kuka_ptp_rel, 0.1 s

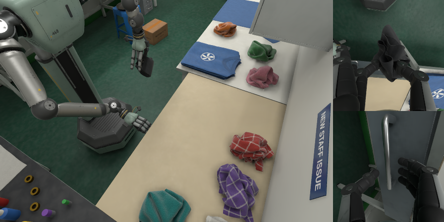R joints 47 26 -113 79 46 -54 72, 630 -117 688, 90 -3 -43, 43 2 90, 39, tips 0 -29 145, 23 28 147, 0 28 147, -23 28 147. L joints 114 36 -116 119 -71 11 82, 460 171 933, 0 0 -100, -4 100 0, 2, tips 0 14 143, 23 -87 142, 0 -6 142, -23 -78 145. Torso joints 706. Base. Camera 1019 -491 1592, -32 49 -81, 87 49 -4

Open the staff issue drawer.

R: PTP_REL {A1 -0.12, A2 -0.21, A3 0.38, A4 -0.78, A5 -0.73, A6 0.46, A7 0.52}
R: GRIP(40.0)
L: PTP_REL {A1 -0.07, A2 -0.01, A3 -0.04, A4 0.00, A5 0.05, A6 -0.09, A7 0.00}
L: GRIP(0.0)
